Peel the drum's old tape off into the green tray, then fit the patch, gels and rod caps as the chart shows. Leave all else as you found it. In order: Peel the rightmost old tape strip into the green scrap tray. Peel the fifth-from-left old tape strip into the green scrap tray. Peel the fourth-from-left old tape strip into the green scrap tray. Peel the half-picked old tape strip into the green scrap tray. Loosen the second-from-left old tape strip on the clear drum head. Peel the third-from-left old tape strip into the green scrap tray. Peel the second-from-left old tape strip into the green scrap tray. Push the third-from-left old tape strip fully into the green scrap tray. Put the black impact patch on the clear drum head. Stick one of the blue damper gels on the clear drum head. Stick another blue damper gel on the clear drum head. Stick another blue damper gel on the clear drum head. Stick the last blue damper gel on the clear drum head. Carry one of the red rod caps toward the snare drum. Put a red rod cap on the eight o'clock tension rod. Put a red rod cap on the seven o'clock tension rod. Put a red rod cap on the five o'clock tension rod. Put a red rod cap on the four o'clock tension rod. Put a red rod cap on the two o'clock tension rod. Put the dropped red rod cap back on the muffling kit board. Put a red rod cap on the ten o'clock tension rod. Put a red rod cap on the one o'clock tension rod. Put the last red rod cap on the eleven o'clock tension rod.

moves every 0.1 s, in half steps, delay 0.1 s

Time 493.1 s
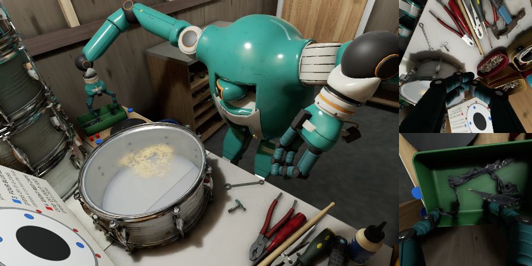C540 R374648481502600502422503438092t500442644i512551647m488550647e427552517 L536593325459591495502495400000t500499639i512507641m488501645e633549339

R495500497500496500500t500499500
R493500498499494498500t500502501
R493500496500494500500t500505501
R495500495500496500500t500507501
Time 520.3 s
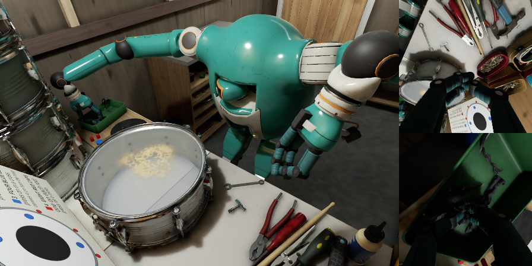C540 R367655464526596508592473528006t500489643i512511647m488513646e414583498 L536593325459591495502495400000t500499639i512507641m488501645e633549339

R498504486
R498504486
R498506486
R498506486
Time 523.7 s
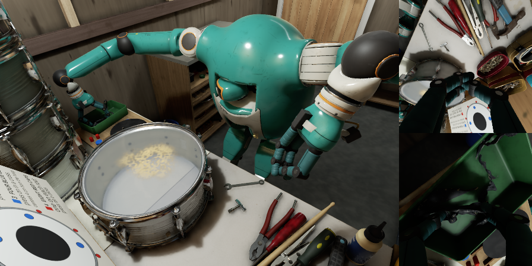C540 R371653464524597508591474531069t500456645i512536646m488546646e416579503 L536593325459591495502495400000t500499639i512507641m488501645e633549339

Ri500524499
Rt500491500i500526499
Ri500526498
Rt500490500i500524497
Ri500511498
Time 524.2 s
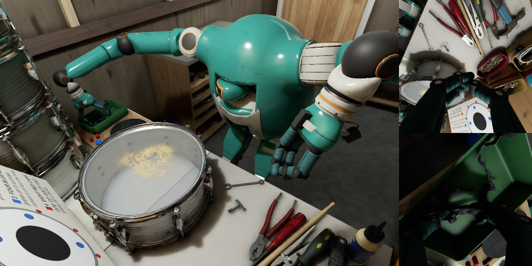C540 R372653464525596509591474531079t500454645i512554646m488545646e416579503 L536593325459591495502495400000t500499639i512507641m488501645e633549339

Ri500490501
Ri500483502
Rt500493500i500483502
hold
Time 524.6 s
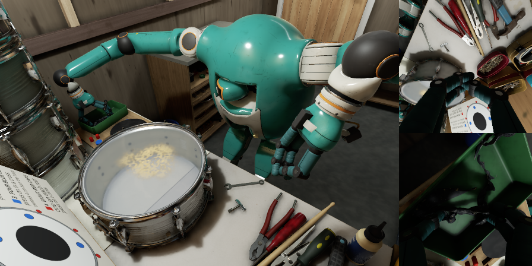C540 R372652464525596509591474531080t500453645i512555646m488545646e416579503 L536593325459591495502495400000t500499639i512507641m488501645e633549339

Rt500494500
hold
hold
R499510502501498496500
R497512503501494496500t500495501
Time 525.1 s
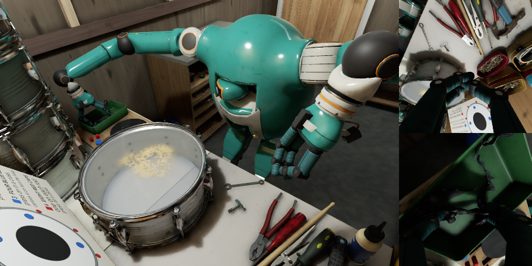C540 R372652464525596509591473531075t500453645i512546647m488545646e416579503 L536593325459591495502495400000t500499639i512507641m488501645e633549339

R497514503501494498500
R497514503501494498500t500488500i500505500m500506500
R499514502501494498500t500479499i500511500m500512500
R501514502501496498500t500476499
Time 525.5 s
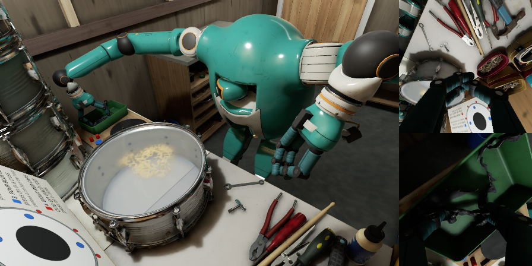C540 R371652464525596509590474535074t500455646i512546647m488546647e416580502 L536593325459591495502495400000t500499639i512507641m488501645e633549339

R503514503501498498500t500474498
R503516503501498498500t500475497i500505500
R501516502501496498500t500475495i500502500
R499516502501496498500t500476495
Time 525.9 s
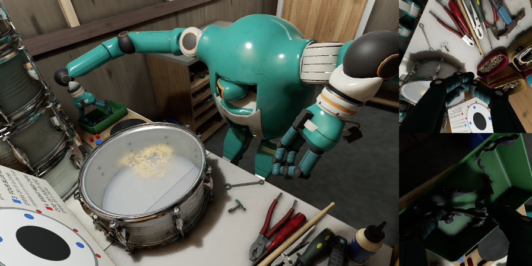C540 R372652465523597510589475538093t500447647i512557647m488556647e416578504 L536593326459591495502495400000t500499639i512507641m488501645e633549339

R501516502499498498500t500477494
R501516502499498498500
R501516502501496498500
R501514502
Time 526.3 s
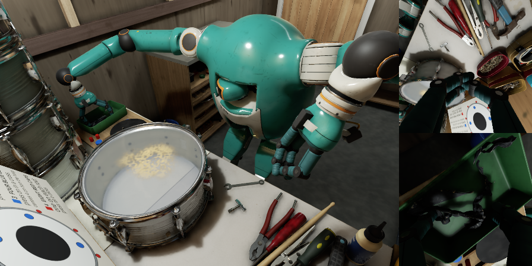C540 R373652466522597509589476540102t500438645i512557647m488556647e417577506 L536593326459591495502495400000t500499639i512507641m488501645e633549339

Rt500493498m500499500
R498514501501500496500t500507501i500497500m500496500
Rt500514502i500493501m500492501
R500512500t500517502i500491501m500490501
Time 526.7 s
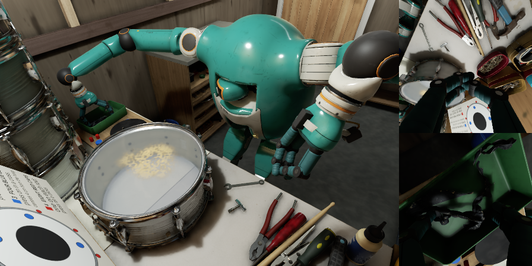C540 R373652466520597509588478541099t500439645i512556647m488554647e417577506 L536593325459591495502495400000t500499639i512507641m488501645e633549339

Rt500502501i500503500m500504500
Rt500499500
Ri500506499
Rt500498500
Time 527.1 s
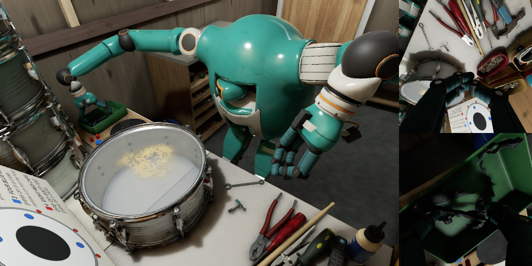C540 R372652466520597509588478541096t500443646i512556647m488555647e417577506 L536593325459591495502495400000t500499639i512507641m488501645e633549339

R503508503
R502502501
R502498501
R502492501
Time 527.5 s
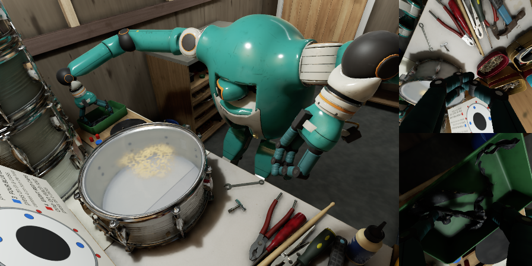C540 R373652466521597510588476541099t500441645i512557647m488557647e417577506 L536593325459591495502495400000t500499639i512507641m488501645e633549339

R501484502t500501500
R500480500
R499484498
R499488498
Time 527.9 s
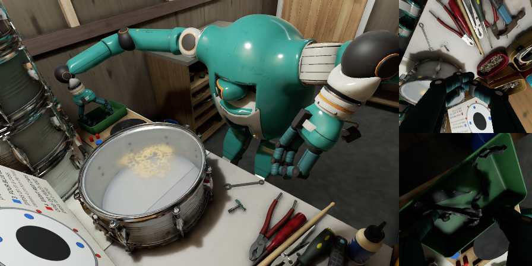C540 R373649466523597510588475541098t500442646i512557647m488557647e417576506 L536593325459591495502495400000t500499639i512507641m488501645e633549339

R500492500
hold
hold
hold
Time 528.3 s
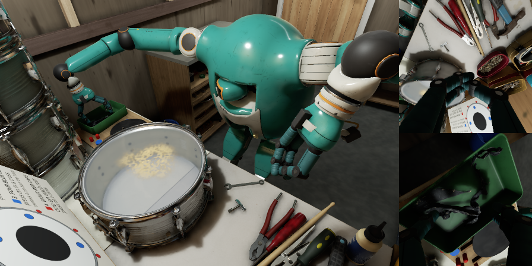C540 R373647466523597510588475541098t500442646i512557647m488557647e417575506 L536593325459591495502495400000t500499639i512507641m488501645e633549339

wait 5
R500484500
R502466499
R505442496
R514428492500504500500t500496500i500505500m500505500
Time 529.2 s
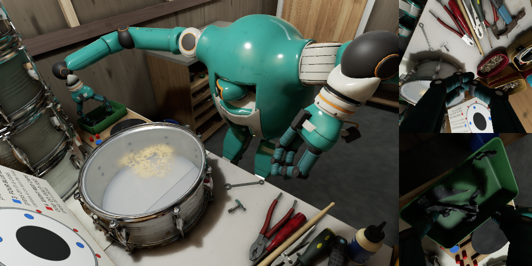C540 R373644466523597510588475541098t500442646i512557647m488557647e417573507 L536593325459591495502495400000t500499639i512507641m488501645e633549339

R531444485497524505500t500487500i500513500m500513500
R548474478496544509500t500486501i500513501m500513501
R561492473495554512500i500512500m500512500
R568502469495558512500t500494499
